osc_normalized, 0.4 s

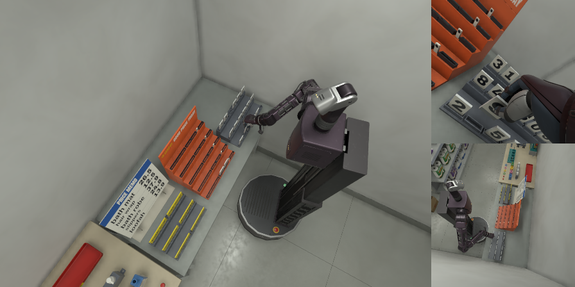R 341 -251 141, 14 -3 -99, 97 -20 14, 1, tips 13 30 104, 20 43 105, 5 43 105, -8 34 51, -18 33 46. Base. Camera 278 558 1483, 14 -42 -90, -95 -30 -1

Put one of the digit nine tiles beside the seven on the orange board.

[0.115, 0.439, 0.106, 0.000, 0.000, 0.000, 1.00, 0.000, 0.000, 0.000, 0.000, 0.000, 0.000, 0.000, 0.000, 0.000, 0.000, -0.001, -0.013, -0.001, 0.008, -0.013, 0.000, 0.000, 0.000]
